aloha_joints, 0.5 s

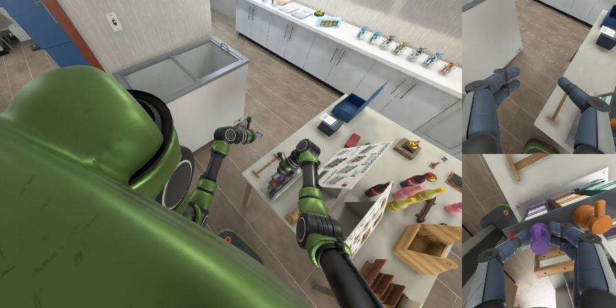R joints -28 33 52 33 -108 57, 527 79 174, 0 0 -100, 90 -43 0, 27, tips 0 -23 144, 12 22 145, -12 22 145. L joints 21 -7 115 45 -66 67, 576 332 306, 72 27 -64, 35 -94 0, 61, tips 0 39 145, 12 -38 147, -12 -38 146. Torso joints 818. Base. Camera 86 46 1008, 39 33 -86, 65 -76 0
[0.361, -0.124, 2.000, 0.786, -1.146, 1.175, 0.48, 0.000, 0.039, 0.145, 0.012, -0.038, 0.147, -0.012, -0.038, 0.146, -0.485, 0.575, 0.909, 0.576, -1.884, 0.999, 0.22, 0.000, -0.023, 0.144, 0.012, 0.022, 0.145, -0.012, 0.022, 0.145, 0.818, 0.000, 0.000, 0.000]

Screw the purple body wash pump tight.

[0.361, -0.124, 2.001, 0.786, -1.146, 1.175, 0.48, 0.000, 0.039, 0.145, 0.012, -0.038, 0.147, -0.012, -0.038, 0.146, -0.476, 0.543, 0.964, 0.624, -1.832, 1.133, 0.06, 0.000, 0.005, 0.131, 0.012, -0.002, 0.136, -0.012, -0.003, 0.136, 0.818, 0.000, 0.000, 0.000]
